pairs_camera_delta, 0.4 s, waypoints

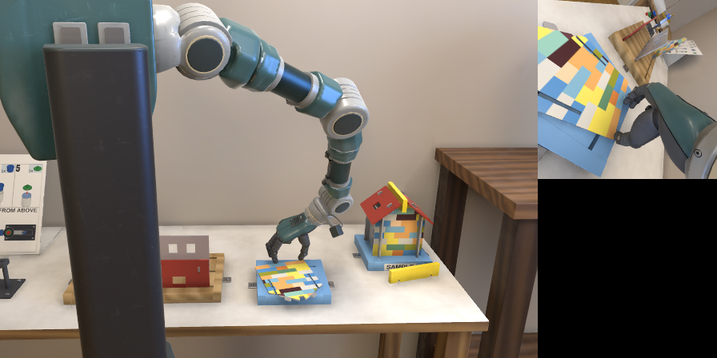R 53 214 1333, -9 81 58, -99 1 -17, 56, tips 15 11 124, 24 82 125, 6 82 125, -10 40 66, -21 39 60. Base. Camera 673, 1 -95 -32

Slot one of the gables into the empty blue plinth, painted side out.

position x=+19 y=+6 z=-15 rotation rx=-0.4 ry=+9.7 rz=+3.3 grip=+1 thumb thumb_x=+2 thumb_y=-1 thumb_z=+0 index index_x=+0 index_y=+0 index_z=+0 middle middle_x=+0 middle_y=+0 middle_z=+0 ring ring_x=+0 ring_y=+0 ring_z=-1 little little_x=+0 little_y=+0 little_z=+0 | base forward=+0 left=+0 turn_left=+0.0
